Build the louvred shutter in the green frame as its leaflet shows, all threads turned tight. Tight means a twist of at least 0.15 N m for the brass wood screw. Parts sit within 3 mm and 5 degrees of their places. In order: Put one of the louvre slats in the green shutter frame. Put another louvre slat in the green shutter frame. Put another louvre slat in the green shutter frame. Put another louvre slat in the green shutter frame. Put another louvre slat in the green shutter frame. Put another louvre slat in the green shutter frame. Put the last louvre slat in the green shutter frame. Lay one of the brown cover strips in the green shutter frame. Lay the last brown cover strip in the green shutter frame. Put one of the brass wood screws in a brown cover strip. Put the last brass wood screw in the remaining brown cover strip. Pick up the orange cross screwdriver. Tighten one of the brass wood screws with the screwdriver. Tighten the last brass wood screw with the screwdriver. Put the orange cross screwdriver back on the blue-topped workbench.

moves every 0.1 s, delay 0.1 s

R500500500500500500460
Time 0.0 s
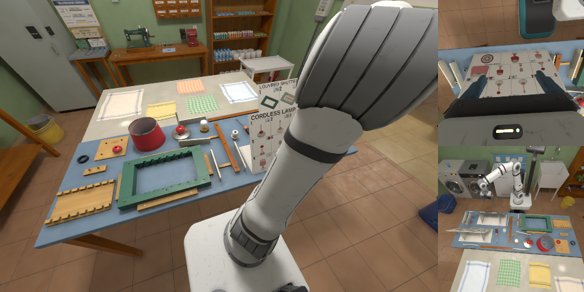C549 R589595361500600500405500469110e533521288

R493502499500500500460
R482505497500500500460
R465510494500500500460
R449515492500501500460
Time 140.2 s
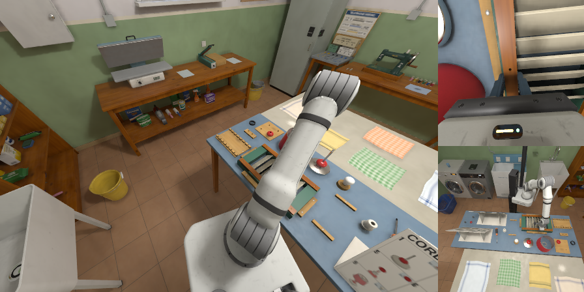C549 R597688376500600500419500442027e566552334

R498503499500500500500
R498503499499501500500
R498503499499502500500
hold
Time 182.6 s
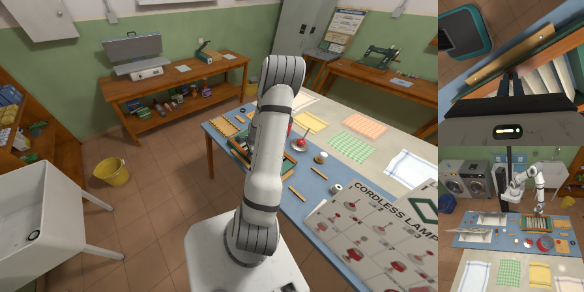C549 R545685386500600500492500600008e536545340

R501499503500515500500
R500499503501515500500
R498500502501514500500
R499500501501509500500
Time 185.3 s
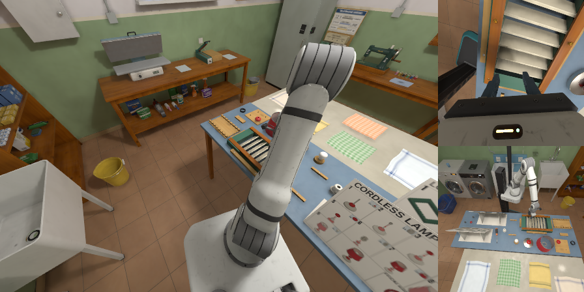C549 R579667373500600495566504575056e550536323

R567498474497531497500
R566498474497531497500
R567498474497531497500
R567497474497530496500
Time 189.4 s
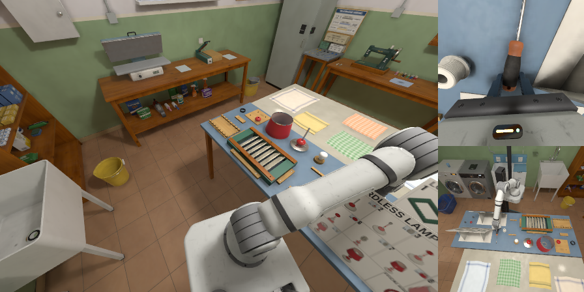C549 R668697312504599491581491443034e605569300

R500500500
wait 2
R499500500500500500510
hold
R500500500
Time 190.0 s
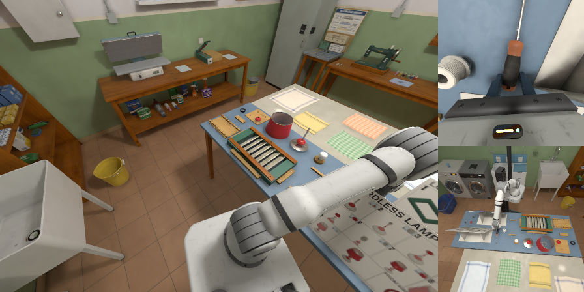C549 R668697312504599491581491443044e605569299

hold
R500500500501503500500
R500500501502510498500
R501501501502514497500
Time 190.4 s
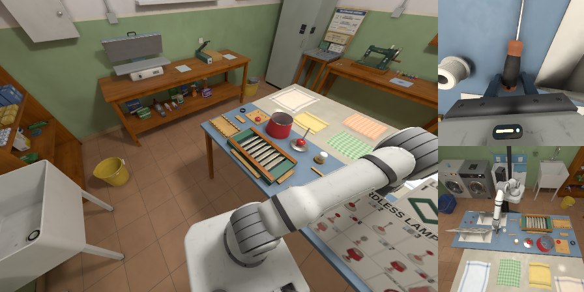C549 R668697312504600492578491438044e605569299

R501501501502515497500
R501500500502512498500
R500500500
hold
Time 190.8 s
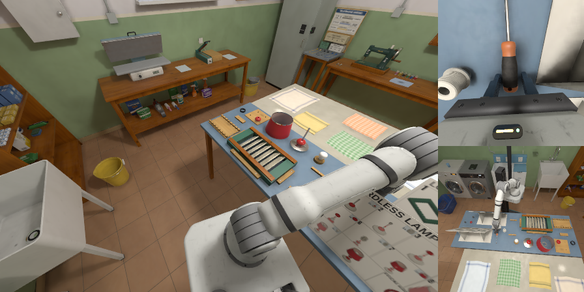C549 R668697312506600493567491426044e605569299

hold
R500499500500500500460
R500499500500500500460
R500500500500500500460
R500500500500500500460
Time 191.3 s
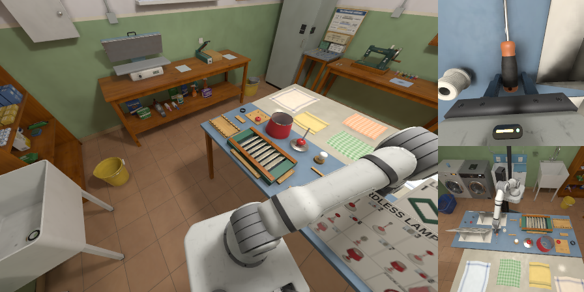C549 R668697312506600493567491426036e605569299

hold
hold
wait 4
R499489502
R498477504500499500500
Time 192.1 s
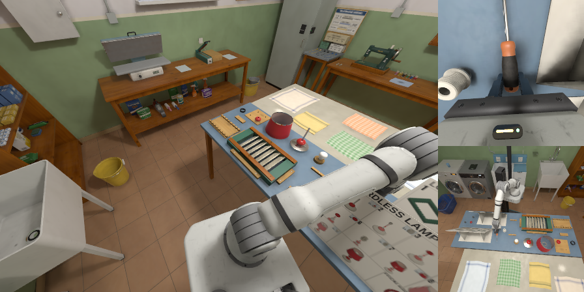C549 R668697312506600493567491426032e604568299

R497463509500498500500
R495457513500495500500
R490449523499490500500
R482446531498486500500
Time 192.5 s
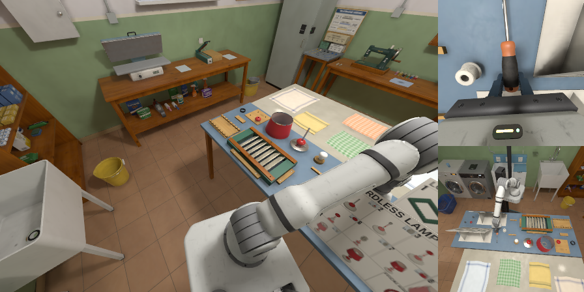C549 R667682317507600493570491429032e597558300

R469454538496482499500
R458467540493480498500
R449480542491479498500
R446486542491480499500
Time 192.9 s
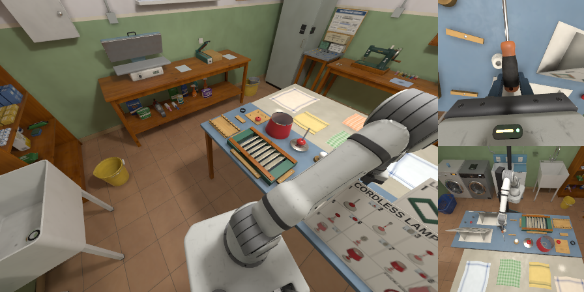C549 R654665332511599488586485451032e582546307

R444490542490480499500
R444490541490480499500
R444490542489480500500
R444490542489480501500
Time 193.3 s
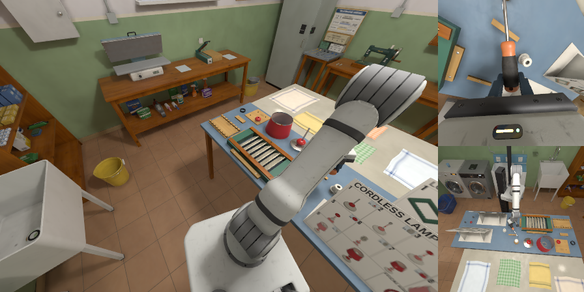C549 R631661349518596478595478479032e567541317

R445490541489481501500
R444490541489481502500
R444489541488481502500
R444490542488481503500
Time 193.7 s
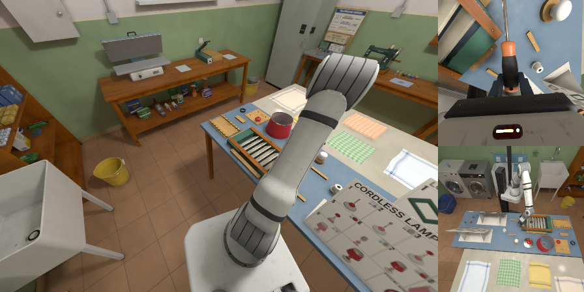C549 R609657366523592469597479510032e554541327

R445490542487482503500
R444490542487482503500
R444489542487482504500
R445490541487483504500
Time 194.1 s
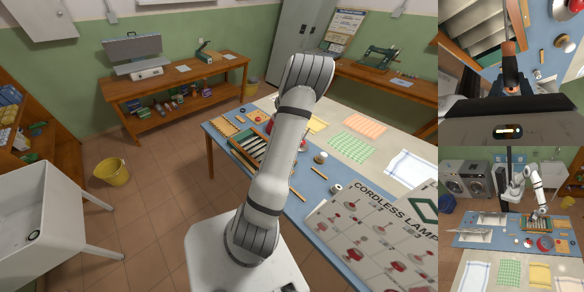C549 R586652383530586459591487538032e542545338

R451496536488485504500
R461504530490488504500
R477512518494493503500
R490516507
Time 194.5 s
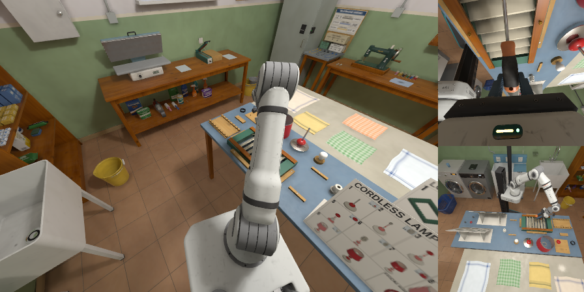C549 R568652397534581452582499557032e534554348

R498513501
R500506500500500500500
R500501500
hold
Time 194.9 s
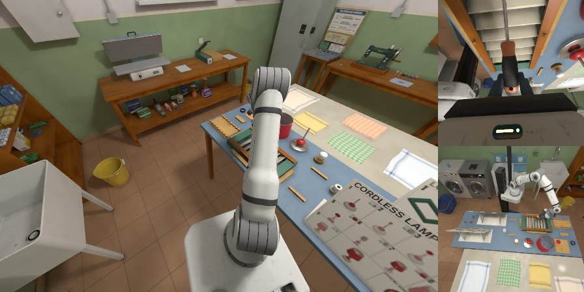C549 R566656398534581452582500558032e534556350

hold
hold
R501510501
R501521502501500501500
R500527503
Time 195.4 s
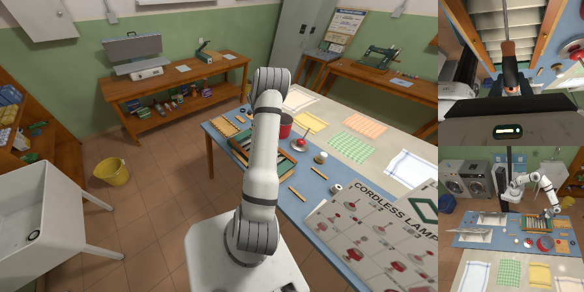C549 R566659398534581452582500558032e534558352

R497523506
R493511510503500502500
R490498514506500504500
R488485517509500506500
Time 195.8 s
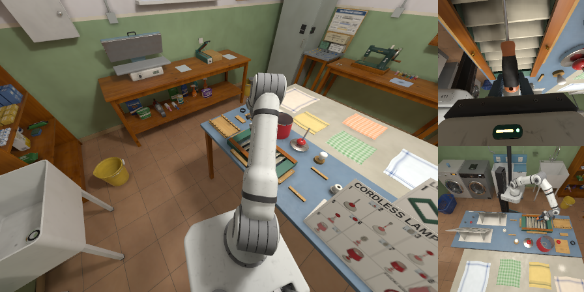C549 R565666401532582454582500558032e534561354

R486478520512500509500
R483477524514500510500
R482479526515500511500
R480482528516500511500
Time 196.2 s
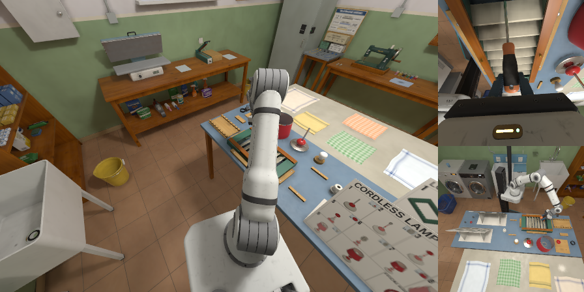C549 R559658409523591467582500558031e533555350

R479483530516500511500
R480487528515501510500
R482491526514500510500
R485494522512500509500
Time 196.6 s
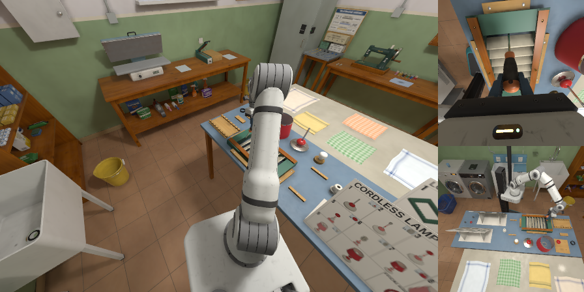C549 R551652420510598485582500557031e533551347

R487496519510500507500
R488497516509500506500
R489498514508500506500
R494499509
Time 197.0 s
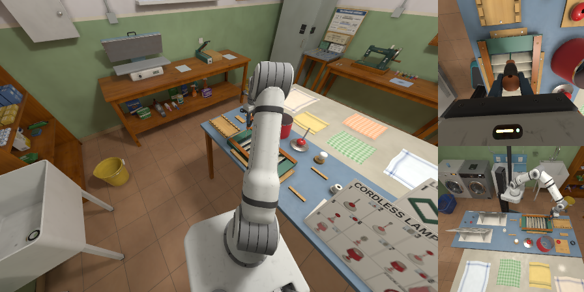C549 R546651428502600498582500557032e532551346

R498499504
hold
hold
R502490497
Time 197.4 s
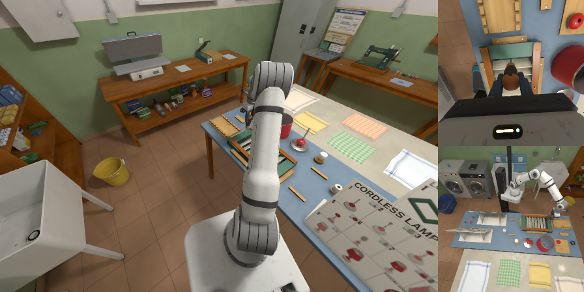C549 R545651429499600500582501557031e533551346

R504478494501499501500
R507461492501491500500
R509454492500481499500
R512462494500464499500
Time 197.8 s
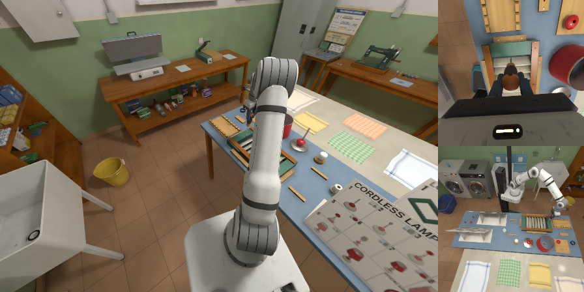C549 R547640427499600502577500564031e533545340

R515478494499451499500
R518491494500443500500
R518495495500442500500
R517498495500442499500
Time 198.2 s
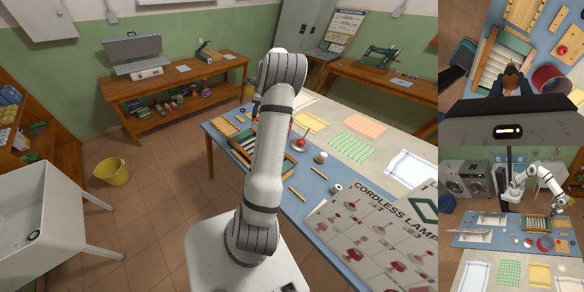C549 R553632425499600501520499598031e536543337

R517499495500442499500
R516499494500441499500
R517498494500441499500
R517498494500441499500
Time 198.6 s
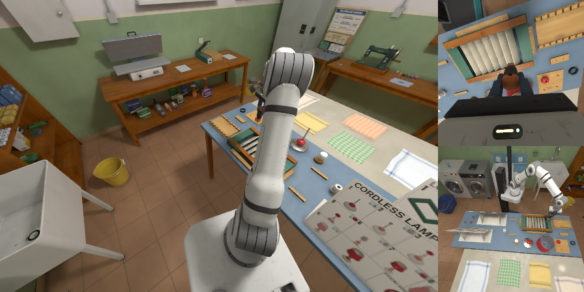C549 R560631423499600501442499581031e538543336

R517499495499442499500
R517499495499442499500
R517498494500441500500
R516498494500441500500
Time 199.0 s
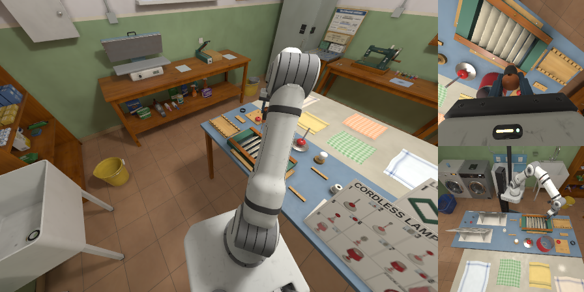C549 R567631421500600500401500514031e541543335

R517498494500441500500
R517499495500442499500
R517499495500442500500
R517498494500441500500
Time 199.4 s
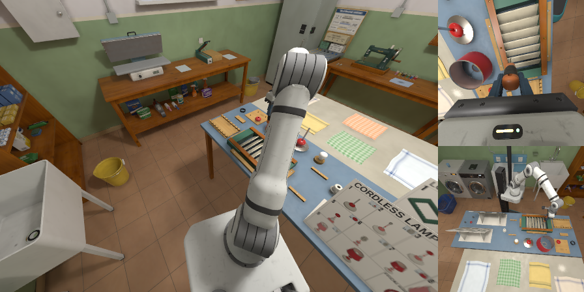C549 R573630418500600500422500437031e544543334

R517498494500441500500
R517498495500441499500
R517499495500442499500
R515501495500445500500
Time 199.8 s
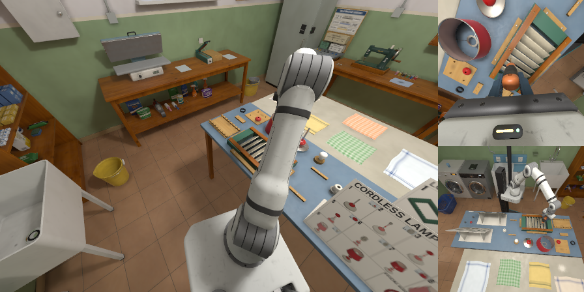C549 R580630416500600500494500400031e547543334

R514505495500450500500
R510509496500464500500
R506512498500478500500
R502509499500490500500
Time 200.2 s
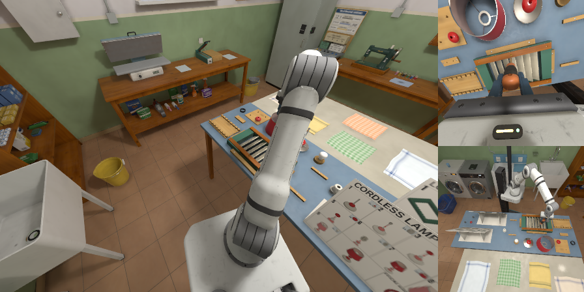C549 R585632414500600500552500414031e549544334

R501504500500496500500
hold
R500500500
hold
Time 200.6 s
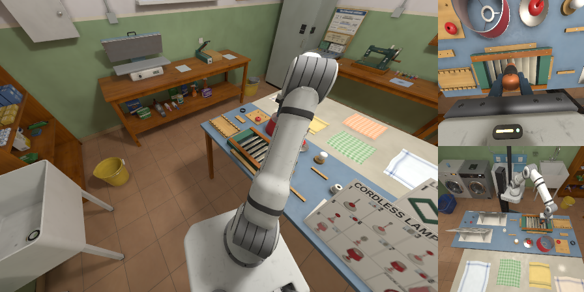C549 R586634414500600500557500418031e549544334

hold
hold
R500508500
R499517501500499500500
R499518501
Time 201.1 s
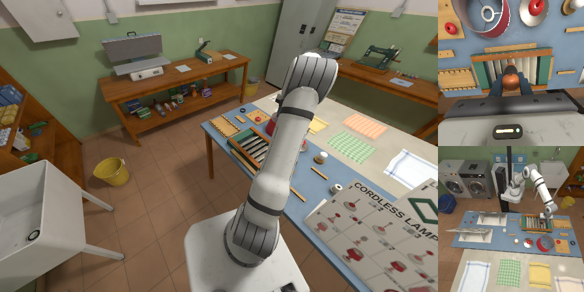C549 R586636415500600500557500418031e550545335

R499511500
hold
R500500499
hold
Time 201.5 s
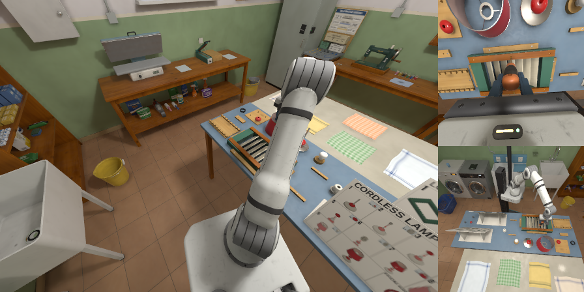C549 R585641415500600500557500418031e550546336

hold
R500501500
R500503500
R500505500
R501506500500504500500
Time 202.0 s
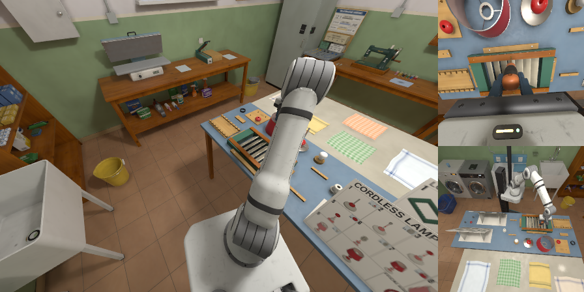C549 R585642415500600500557500418031e550546336

R500506500500522500500
R500505500500542500500
R500505501500553500500
R500505501500556500500
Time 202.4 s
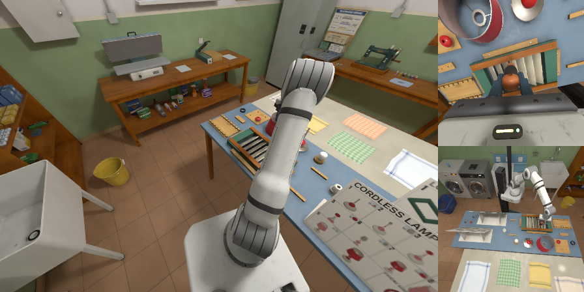C549 R586643415500600500523500403031e550547337

R501505501500557500500
R501504501500557500500
R501504501500557500500
R501504501500557500500
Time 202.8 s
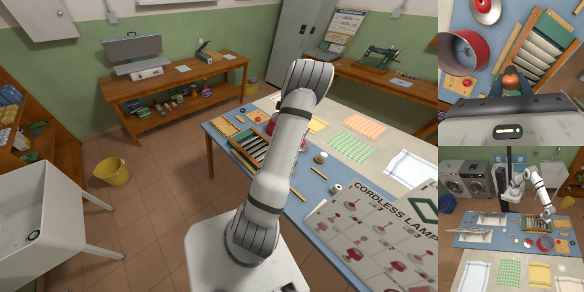C549 R586643415500600500448500414031e551547338

R501504500500558500500
R501504500500558500500
R501504500500558500500
R501504500500558500500
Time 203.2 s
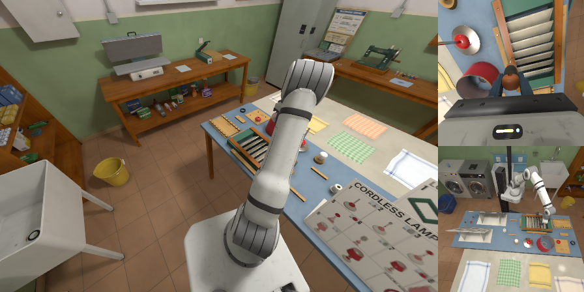C549 R586643415500600500403500476031e551547338

R501504500500558500500
R501504499500558500500
R501504499500558500500
R501504499500554499500
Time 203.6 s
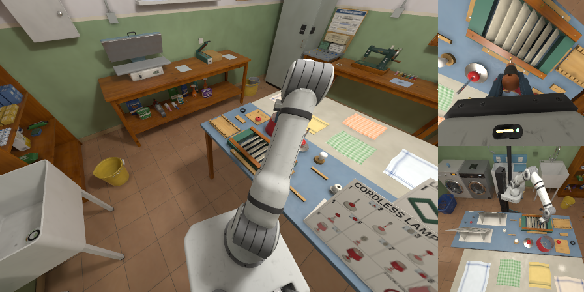C549 R586643415500600500414500552031e551547337

R501504500500536499500
R501504500
R501504500500504500500
hold
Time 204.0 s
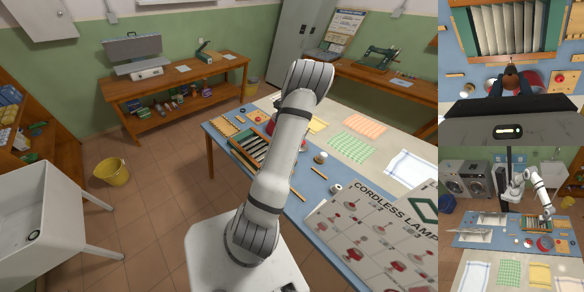C549 R586643415500600500442500581031e551547337

hold
R500502500500496499500
R500500500500491499500
R500498500500492499500
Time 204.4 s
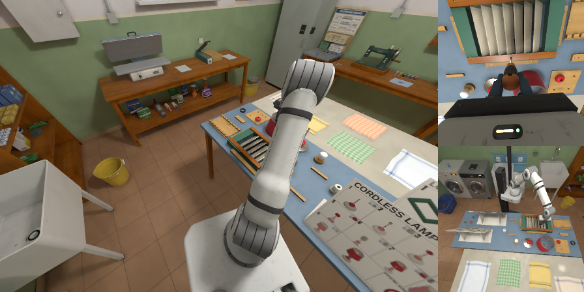C549 R586643415500600500439500579031e551547337

R501496500500493500500
R501495500500477500500
R500497500500457500500
R499499500500445500500
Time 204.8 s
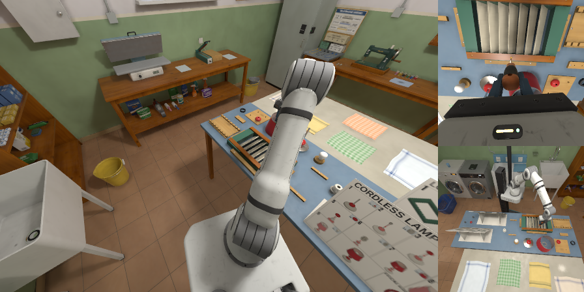C549 R586642415500600500421500562031e550547337

R499500500500442500500
R500499500500442500500
R500499500500442500500
R500500500500442499500
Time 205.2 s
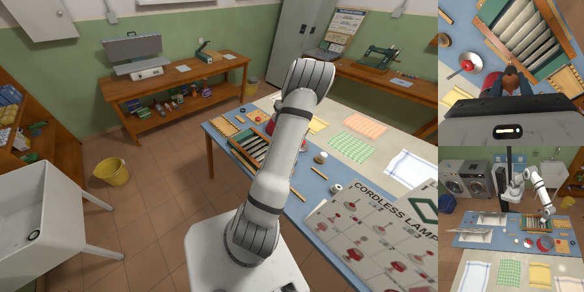C549 R586642415500600500401500486031e550547337

R499500500500442499500
R499500500500442500500
R499499500500442500500
R500500500500442500500
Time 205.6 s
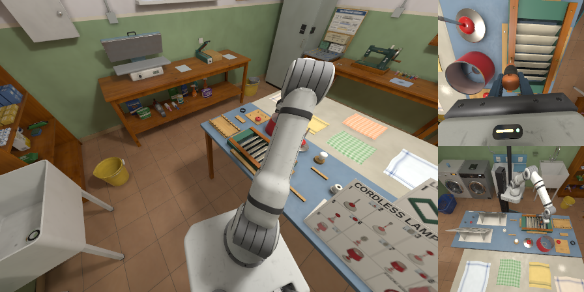C549 R586642415500600500442500419031e550547337

R499499499500443500500
R499499499500443500500
R500499499500442500500
R500500499500442499500
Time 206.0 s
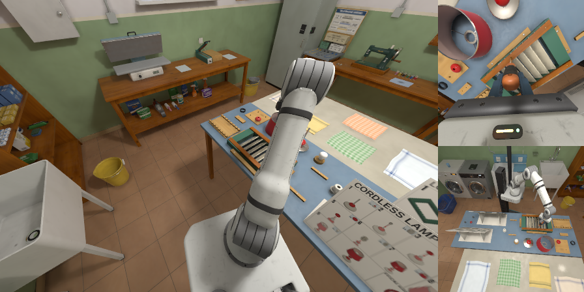C549 R586642415500600500518500402031e550546336

R500500499500446499500
R500503500500466500500
R500505500500490500500
R500507500500510500500
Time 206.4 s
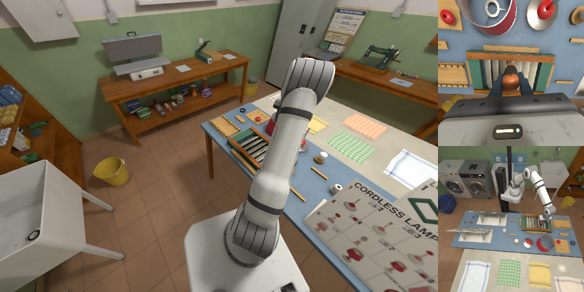C549 R586643415500600500571500429031e550547337

R500506500500523500500
R500506500500540500500
R501507501500553500500
R501507501500561500500
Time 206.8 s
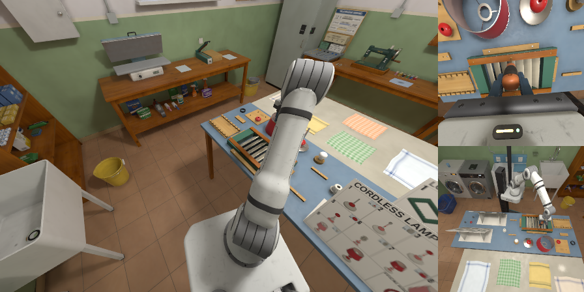C549 R586643415500600500539500408031e550547337

R501507501500563500500
R501507501500563500500
R501507501500563500500
R501507501500564500500
